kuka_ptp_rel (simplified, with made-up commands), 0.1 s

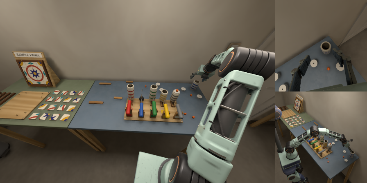R joints 21 46 1 71 8 31 -16, 752 -236 169, 53 -10 -84, -18 -98 1, 85. Torso joints 397. Base. Camera -1 152 675, 68 14 -72, 21 -98 0

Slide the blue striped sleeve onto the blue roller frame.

PTP_REL {A1 -1.31, A2 3.08, A3 -2.36, A4 -4.71, A5 -0.09, A6 1.36, A7 3.96}
